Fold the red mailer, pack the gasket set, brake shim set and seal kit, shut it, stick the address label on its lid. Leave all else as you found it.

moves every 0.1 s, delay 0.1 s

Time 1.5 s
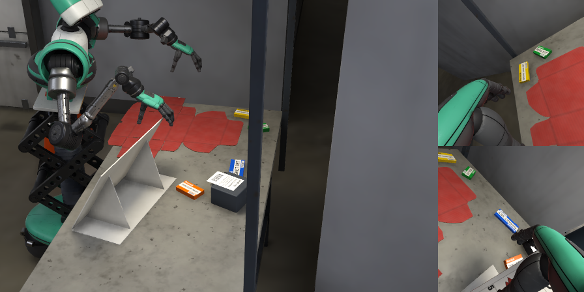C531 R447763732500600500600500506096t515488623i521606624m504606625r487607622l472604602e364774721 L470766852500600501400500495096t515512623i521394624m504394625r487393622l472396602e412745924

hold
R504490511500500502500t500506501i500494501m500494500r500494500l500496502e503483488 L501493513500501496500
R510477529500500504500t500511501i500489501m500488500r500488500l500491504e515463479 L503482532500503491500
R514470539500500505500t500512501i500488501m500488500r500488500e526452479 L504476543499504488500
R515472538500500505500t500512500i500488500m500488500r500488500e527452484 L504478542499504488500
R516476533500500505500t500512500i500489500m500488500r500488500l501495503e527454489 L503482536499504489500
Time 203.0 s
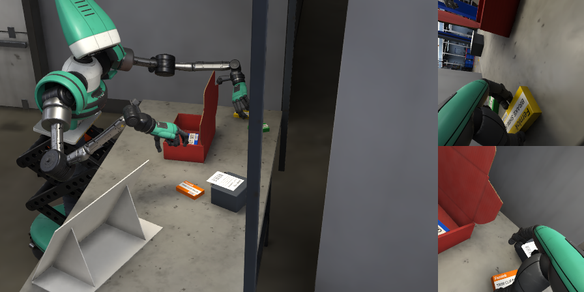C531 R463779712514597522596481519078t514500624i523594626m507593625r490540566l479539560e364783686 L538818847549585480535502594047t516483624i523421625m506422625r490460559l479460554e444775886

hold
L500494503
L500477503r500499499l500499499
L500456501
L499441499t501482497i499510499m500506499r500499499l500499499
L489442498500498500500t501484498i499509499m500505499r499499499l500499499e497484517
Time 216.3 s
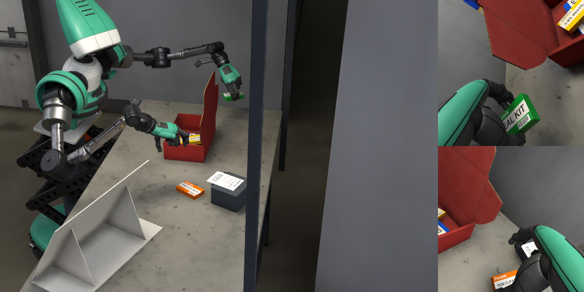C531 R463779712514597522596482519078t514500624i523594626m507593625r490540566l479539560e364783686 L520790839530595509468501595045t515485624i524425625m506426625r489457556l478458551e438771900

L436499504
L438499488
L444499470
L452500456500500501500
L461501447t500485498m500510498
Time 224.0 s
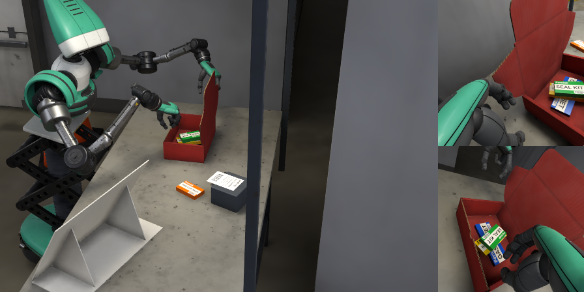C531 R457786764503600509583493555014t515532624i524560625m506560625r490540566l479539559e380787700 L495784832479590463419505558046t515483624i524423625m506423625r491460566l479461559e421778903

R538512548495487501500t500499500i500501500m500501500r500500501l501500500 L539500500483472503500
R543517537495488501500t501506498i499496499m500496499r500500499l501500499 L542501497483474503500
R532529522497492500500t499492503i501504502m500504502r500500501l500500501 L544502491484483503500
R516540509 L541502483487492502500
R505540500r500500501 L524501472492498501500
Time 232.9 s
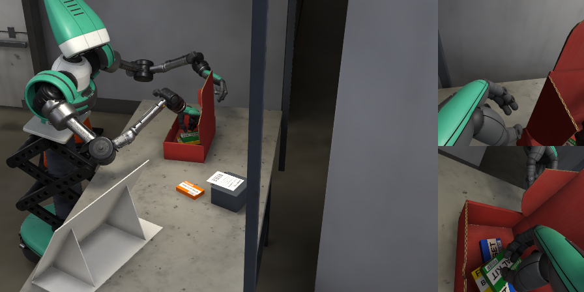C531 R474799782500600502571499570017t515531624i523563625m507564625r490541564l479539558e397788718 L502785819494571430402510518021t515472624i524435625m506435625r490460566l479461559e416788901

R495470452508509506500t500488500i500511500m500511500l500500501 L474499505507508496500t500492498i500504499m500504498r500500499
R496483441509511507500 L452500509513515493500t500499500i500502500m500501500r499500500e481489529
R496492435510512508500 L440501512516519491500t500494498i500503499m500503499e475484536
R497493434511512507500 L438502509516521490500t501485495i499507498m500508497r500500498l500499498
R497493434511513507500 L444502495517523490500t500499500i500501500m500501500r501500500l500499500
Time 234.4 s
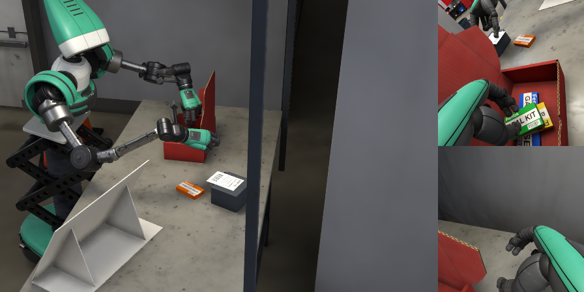C531 R496783725519574565598489483046t515516624i524577626m507578626r490541566l479539560e386788704 L475798784499600500459499591014t515468624i524439626m506439625r490460566l479461559e433780877

R517500532 L501530502
R506499526 L500523501
L499524501
L500525501
hold
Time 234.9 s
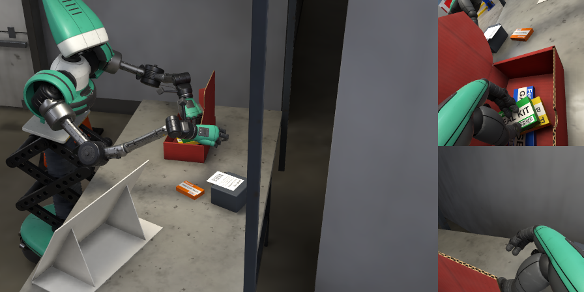C531 R502782734521571567598488481046t515516624i524577626m507578626r490541566l479539560e392787710 L475806784501600498459503591014t514469624i523440625m506440624r490460566l479461559e430785878

hold
Lt501498500i501497501m500497501
Lt501497500
hold
Li500497501
R505503499 Lt501493498i500500501m500501500r500500499l500500499
R506504499 Lt502488497i499503500m500504499r500500497l500500497
Lt502485495i499505499m500506498
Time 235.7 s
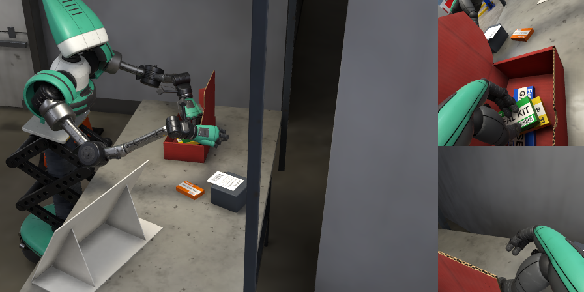C531 R502783734521571567598488482046t515516624i524577626m507578626r490541566l479539560e392787710 L475806784501600498458503591014t514469624i523440624m506439624r490460566l479461559e430786878

R504502499 Lr500500497l501500497
Lt502486496i500504499m500501499r500500497l501499498
Lm500499500r500500497l501499498
Lr500500497l500500498
R495502502 Lt502485496r500500497l500500498
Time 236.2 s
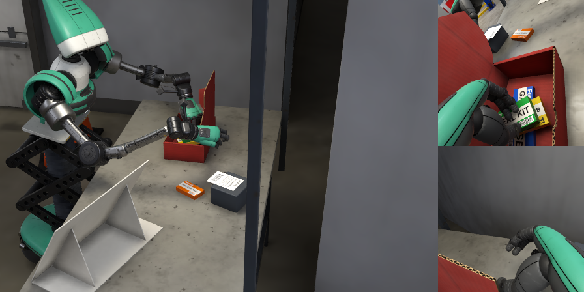C531 R503783734521571567598488482046t515516624i524577626m507578626r490541566l479539560e393787711 L475806784501600497458503591012t514469624i523439624m506444622r490460561l479460555e430786878

R485501507 Lm500501500l500500498
R477501509e479511489 Lr500499498l500499498
R474501509
R475501511 Lt502486496
R477502515 Lt502487497m500499501r499499499l500499499
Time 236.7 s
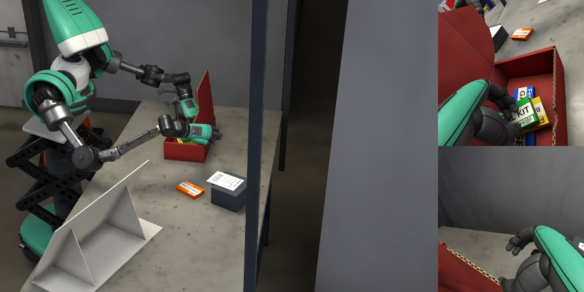C531 R494783737522571567597488481044t514518624i524577626m507578626r490541566l479539560e385791707 L475806784501600497458503591012t514469624i524439624m506445623r490459558l479459552e430785878

R483501520t501497500 Lt502488497i499504500
R490501524t502495500 Li499503500r500499499
R500501528t503494501 Lt502489497m500499500r500498499
R509502529t504493501 Lt502490498i500502500m500498500
R517502527t505493501 Lt502491498
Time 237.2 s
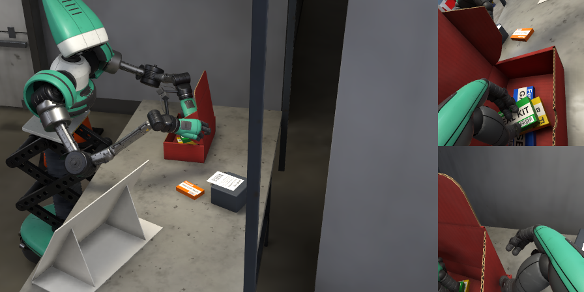C531 R486783748521571567598488482043t512519624i524577626m507578626r490541566l479539560e380795707 L475806784501600498458503591012t514469624i523440624m506444623r490458556l478458551e430785878

R522503524t505495500
R519503517 Lt502490497
Rt504500500 Lt502488497i500503500m500501500
Rt503502500 Lt502486496m500502499
Rt502503500 Lt502484496i499505499m500503499
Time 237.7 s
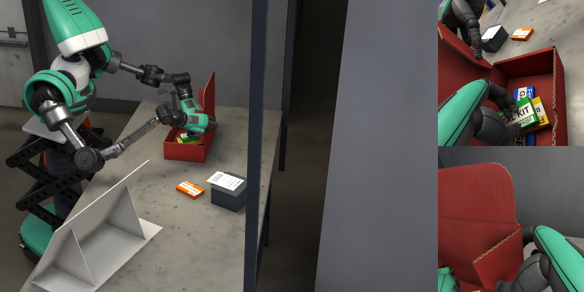C531 R492783757521571568598488482051t516512624i524577626m507578626r490541566l479539560e387795712 L475806784501600497458503591013t514469624i523440624m506442623r490457556l478458551e430785878

Rt502504500
R504502500t500501500i500496500m500495499 Lt502485496i499504499m500501500
Rt499500500i500495500m500494499 Lt502487496m500499500
Ri500495500m500494500 Lt502489497i500503500m500498501
Ri500495500m500495500
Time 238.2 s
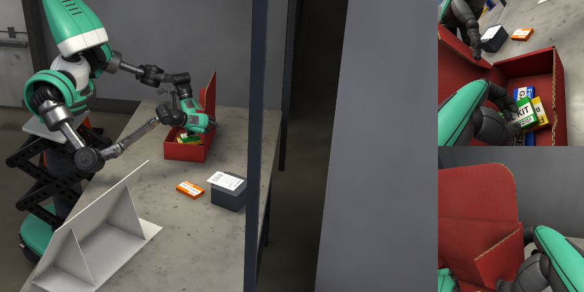C531 R492783757521571568598488482046t515513624i524574626m507574625r490541566l479539560e387795712 L475806784501600497458503591012t514468624i523439624m506445623r490457556l478458551e430785878

Ri500495500m500495500 Lt502488497i500504500
Ri500494500m500495500
Ri500494500m500495500
Ri500494500m500495500 Lt502489497i500503500
Ri500494500m500495500
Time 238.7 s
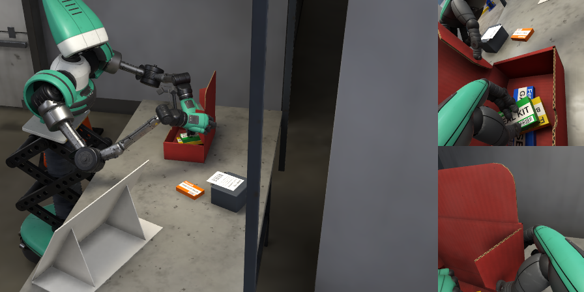C531 R492783757521571568598488482038t515512624i524566626m507566625r490541566l479539560e387795712 L475806784501600497458503591013t514469624i523440624m506443623r490457556l478458551e430785878

Ri500494500m500495500 Lt502490498i500502500m500499500
Ri500494500m500495500
Ri500494500m500495500
Ri500499499m500495500
Ri500500499m500495500
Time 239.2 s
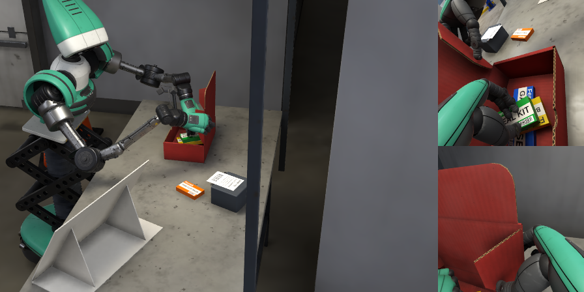C531 R492783757521571568598488482031t515512624i524558626m507558625r490541566l479539560e387795712 L475806784501600497458503591013t514469624i524440624m506442623r490457556l478458551e430785878

Rm500495500
Rt501515499i499494499m499496498r500500499l500500499
Rt502530495i497487496m499490494r500500497l500500498
Rt504542488i496481492m498484489l501500497
Ri496482491m499483489r500500497l501501497
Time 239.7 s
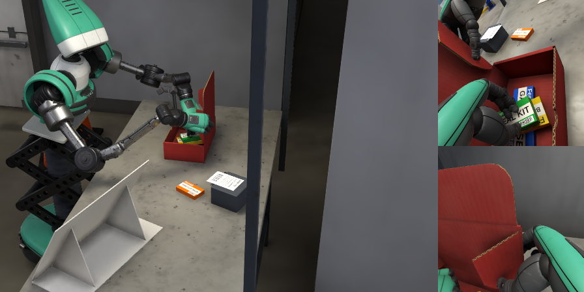C531 R492783758521571568598488482017t515521624i523554625m506553625r490541565l478539559e387795712 L475806784501600498458503591013t514469624i524439624m506442623r490457556l478458551e430785878

Rt502525490i496482492m498482491r500500497
Rt501516495i496486495m498486494r500500497l501501498
Rt501515495i496488495m499488494r500500497l500500498
Ri496490495r500500497l500500498
Rt501520493m499490494l500500498
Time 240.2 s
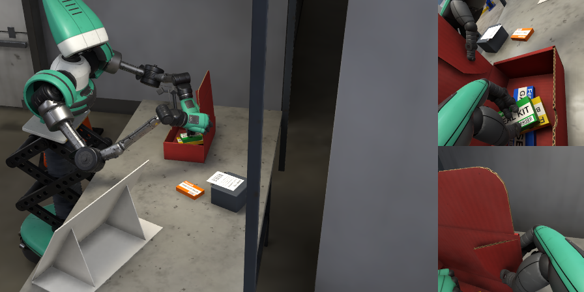C531 R492783758521571568598488482002t515529623i525546623m506546623r490541560l479540555e387795712 L475806784501600498458503591013t514469624i524439624m506442623r490457556l478458551e430785878

Rt501519494i496492496m499491495r500501497l500501498
Rt501520493m499491494l500501498
R503504498t501522492i495491495m499489493
Ri496489495m500489493r499501499l500501499
Rt501519494i496490496m499490494
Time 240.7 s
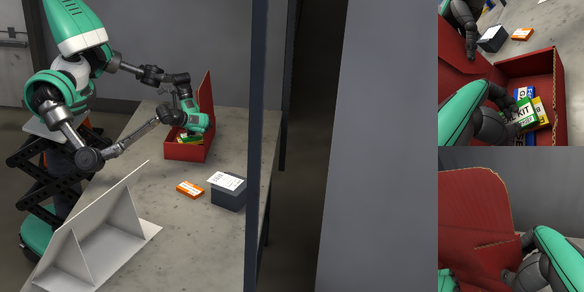C531 R492783758521571568598488482002t515529623i524546624m505546623r490541557l478541552e387795712 L475806784501600497458503591013t514469624i524439624m506442623r490457556l478458551e430785878

Rt501523492i496488494m498489493r500501499
Rt501526489i497485491m498487491r500501499
Rt501527490i495487493m497488492
R502504497t500512497i499494498m499494497
R502504495t500499500i501500500m501500500r500499500
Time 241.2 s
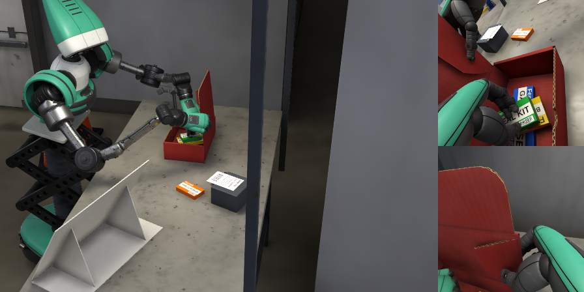C531 R492783758521571568598488482001t515530623i522546624m506546623r490543556l478542551e387795712 L475806784501600497458503591013t514468624i524439624m506442623r490457556l478458551e430785878

R501504494t500498500i501501500m500501500
R501504494t500498500i501502500m499501499
R501503493t500499500i501503500m500502500
R501503490t500499499i500501498m500504499
R500503486t499494500i502520500m500516500r500498503l500498504
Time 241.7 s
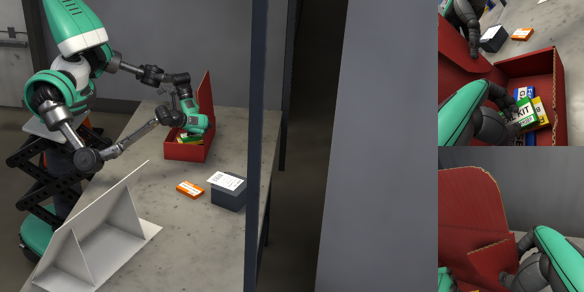C531 R491783756521571568598488482009t516524624i524548625m507549624r490542556l478542551e386795711 L475806784501600497458503591013t514469624i524439624m506442623r490457556l478458551e430785878

R499502483t499493500i500523498m500519500r500499506l500499503
R495502474t499493501i500523498m499514502r500499504l501498505
R490502464t499497501i498507500r500500502l501500503
R491502469t500502501i499498502r500501504l500500503
R497502484t500505500l500500502
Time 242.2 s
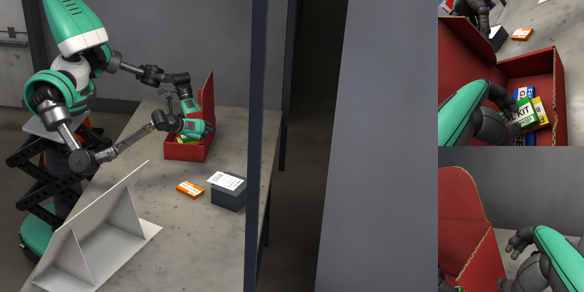C531 R488783745521571567598488482040t515516624i524573623m507568625r490540561l479540556e381794707 L475806784501600497458503591013t514469624i524439624m506442623r490457556l478458551e430785878

Rt500506500l500500502
Rt500505500r500500502
Rt500505500
Rr500499501l501499501
Rt500501500i500502500m500502500
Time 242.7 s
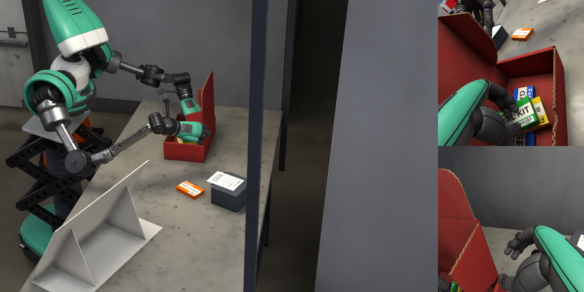C531 R486783741521571568598488482030t515523624i524568625m506568625r490541565l478540559e380794705 L475806784501600498458503591013t514469624i524439624m506442623r490457556l478458551e430785878

R498487500498500499500t500498500i500503500m500503500
R492466500494501498500
R488449500491502496500
R488446501491502496500
R492446503491502496500
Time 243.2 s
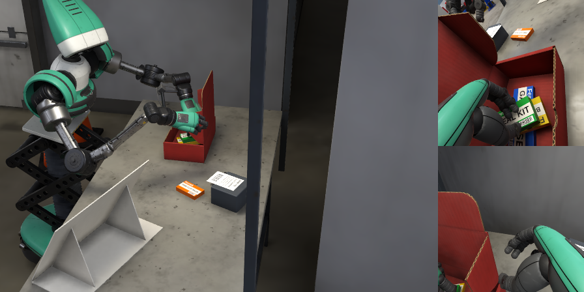C531 R483771741525574562597484481033t515523624i524571626m506571625r490540566l479539559e381790703 L475806784501600498458503591013t514469624i524439624m506442623r490457556l478458551e430785878

R498446506490502497500
R505447511490502497500
R510448514491502496500
R515456523491502496500
R517466534489502495500
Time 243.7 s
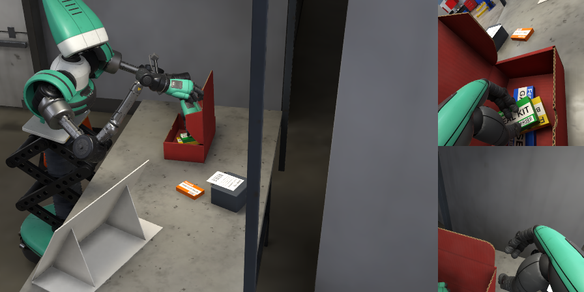C531 R482743745532582548595474481034t515522624i524571626m506571625r490540566l479539559e392775702 L475806784501600498458503591013t514469624i524439624m506442623r490457556l478458551e430785878

R518483546489502495500
R516498551490502496500
R512507539493502497500
R508505518
R505503502
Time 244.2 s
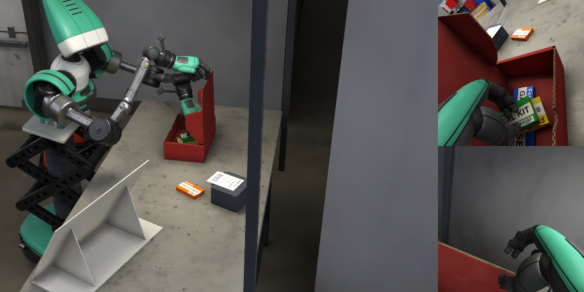C531 R488735765540586532592464484034t515522624i524571626m506571625r490540566l479539559e404765713 L475806784501600497458503591013t514468624i524439624m506442623r490457556l478458551e430785878

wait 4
R504503499
hold
hold
hold
R510515498501500502500t500505500i500496500m500496500
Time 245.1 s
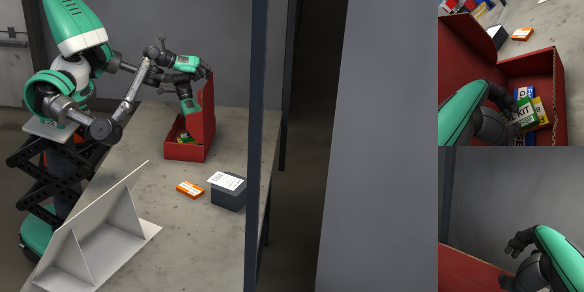C531 R489735766541586531591463483034t515522624i524571626m506571625r490540566l479539559e405765713 L475806784501600498458503591013t514468624i524439624m506442623r490457556l478458551e430785878

R514527497501500504500t500506499i500497499m500497499
R513534497t501518496i499491498m500492497r500500498l500500498
R508529498t500502500i500499500m500499500r499500500l500501500
R505519499t501511497i499494499m500494499r500500499l500500499e494508495
R504509499t500493502i500502501m500501502r500500501l500500501
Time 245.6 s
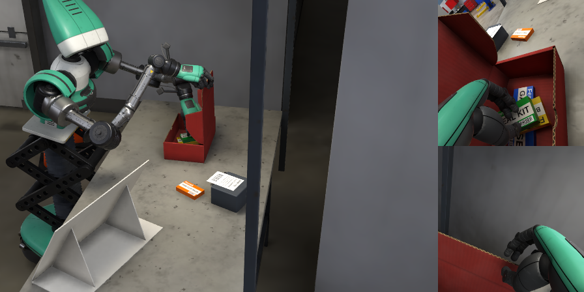C531 R491745765538587532592466483015t515535622i523565624m506565624r490540565l479539558e403770713 L475806784501600498458503591013t514468624i524439624m506442623r490457556l478458551e430785878

hold
Rt499492502i501503501m500503501
hold
Rt500505500i500496500m500495500
Ri500495500m500495500
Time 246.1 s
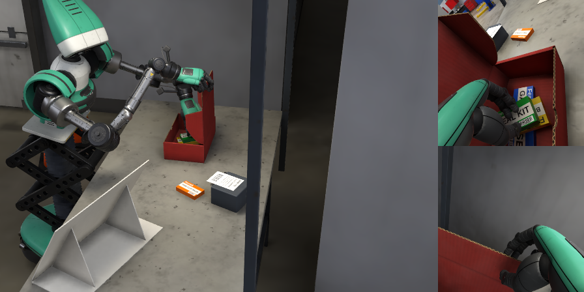C531 R492747765538587532592466483023t515528624i524566625m506566625r490540566l479539559e402771712 L475806784501600497458503591013t514468624i524439624m506442623r490457556l478458551e430785878

Ri500495500m500495500
Rt500504500i500495500m500494500
Rt500503500i500495500
Rt500504500i500495500m500494500
Rt500504500i500495500m500494500
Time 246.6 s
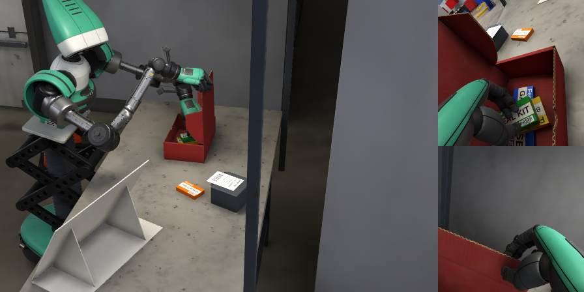C531 R492747765538587532592466483008t515535624i524559625m506558626r490540566l479539559e402771712 L475806784501600498458503591013t514468624i524439624m506442623r490457556l478458551e430785878

Rt500504500i500495500m500494500
Rt500504500i500494500
Rt500507497i499496498m499496497
Rt502522491i497490495m499490494r500500498l500500498
Rt504534482i496484491m498485490r500500497l501500497
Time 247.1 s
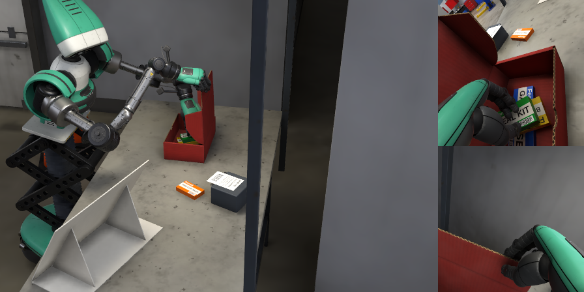C531 R492747765538587532592466483000t515538625i524554626m506552626r490540566l479539559e402770712 L475806784501600498458503591013t514468624i524439624m506442623r490457556l478458551e430785878

Rt505536480i496482491m498483489r500500497
Ri494482491m497482489r500500497l501501497
Rr500500497
Ri497481491r500500497l500500498
Rr500500497l500500498
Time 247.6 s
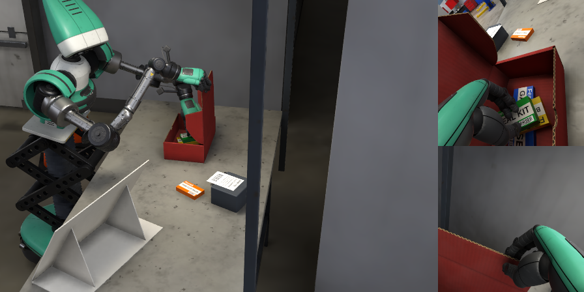C531 R492747766538587532593466483000t516541623i524553625m507551625r490540561l479540555e402771712 L475806784501600497458503591013t514468624i524439624m506442623r490457556l478458551e430785878

hold
Rr500501497l500501498
R503501498
hold
Ri498481491r500501499l500501499
hold
R503501498
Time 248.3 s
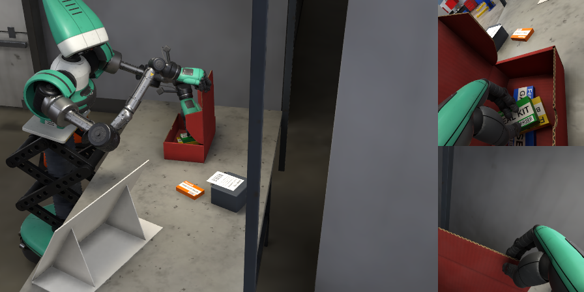C531 R492747766538587532593466483000t515541623i522553625m507551625r490541557l478541552e402771712 L475806784501600497458503591013t514468624i524439624m506442623r490457556l478458551e430785878

Rt504535481i495482491r499501499
R503501498500500498500
R503503498498500487500
R502507498495500475500i493483492r500501500
R501513498494500468500
